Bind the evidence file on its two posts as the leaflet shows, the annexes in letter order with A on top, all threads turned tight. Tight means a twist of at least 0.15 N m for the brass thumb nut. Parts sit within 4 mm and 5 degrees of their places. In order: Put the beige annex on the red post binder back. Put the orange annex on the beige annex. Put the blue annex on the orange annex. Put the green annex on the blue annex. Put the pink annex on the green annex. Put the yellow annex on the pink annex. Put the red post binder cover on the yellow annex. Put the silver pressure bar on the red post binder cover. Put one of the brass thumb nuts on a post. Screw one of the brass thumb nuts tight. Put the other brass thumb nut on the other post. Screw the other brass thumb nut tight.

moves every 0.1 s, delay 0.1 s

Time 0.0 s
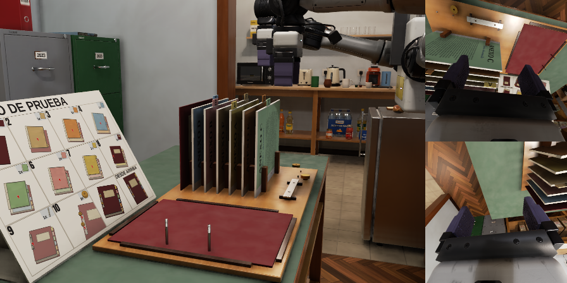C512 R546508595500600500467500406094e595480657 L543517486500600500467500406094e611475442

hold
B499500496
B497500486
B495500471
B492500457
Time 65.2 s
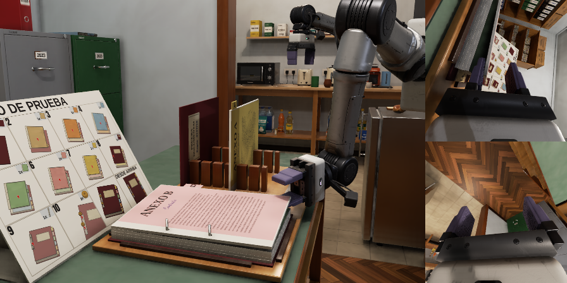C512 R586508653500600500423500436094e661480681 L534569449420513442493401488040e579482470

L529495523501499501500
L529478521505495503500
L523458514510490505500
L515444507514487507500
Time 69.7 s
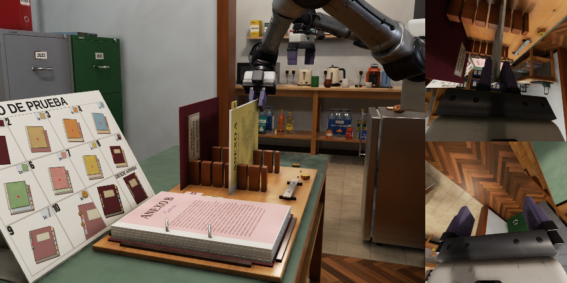C512 R587508653500600500423500436094e661480681 L533540552482584449594500467018e561457510

L499502499
hold
hold
hold
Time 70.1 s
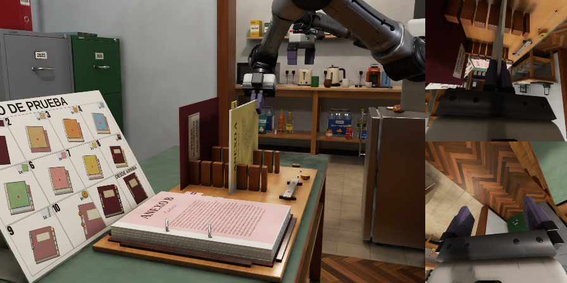C512 R587508653500600500423500436094e661480681 L532541552482584449594500467005e561458509

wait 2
L500483499
L499464496
L495450485499500501500
L490447472
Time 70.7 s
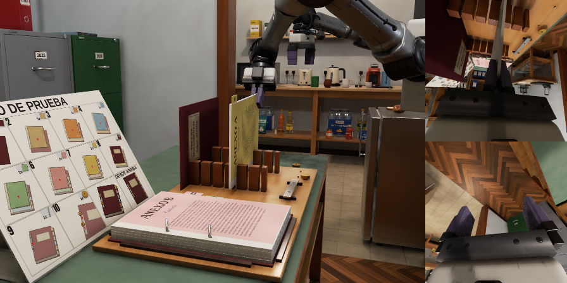C512 R587508653500600500423500436094e661480681 L532534551482585450594500467005e564455506

L485454457
L481464446
L479473440e531493470
L479476438
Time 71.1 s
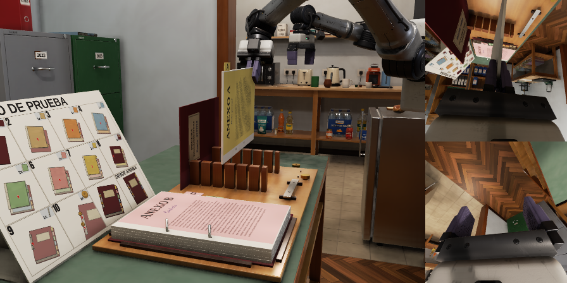C512 R587508653500600500423500436094e661480681 L526515535481585450594501467005e576451492

L479477437
L478477437
L478477437
L479477437
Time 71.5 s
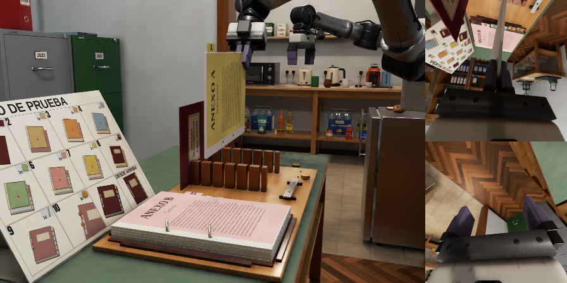C512 R587508653500600500423500436094e661480681 L517506509481585450594501466005e588450481

L479477436497500500500
L482478436495502499500
L491483439490507497500
L501488443486511495500
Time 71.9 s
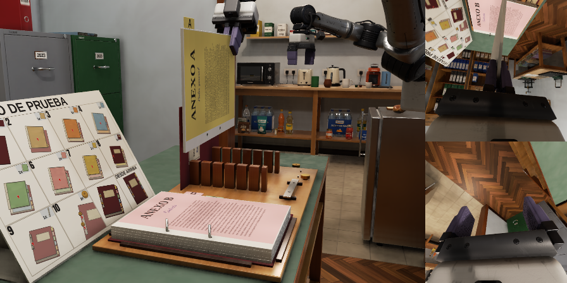C512 R587508653500600500423500436094e661480681 L509497482482584449594499465005e593451476

L511494454483514493500
L517499466481515492500e522487499
L519501473480516492500e524485500
L520502474481516492500e524494494
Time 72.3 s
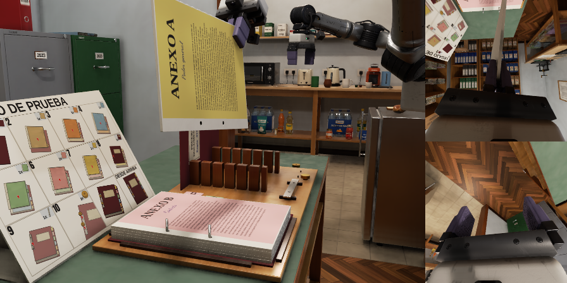C512 R587508653500600500423500436094e661480681 L512495462478573436584482450005e601449474

L519503475482515492500e525506485
L518506476482515492500e524513481
L515511480482515491500e520508487
L513515483482515492500
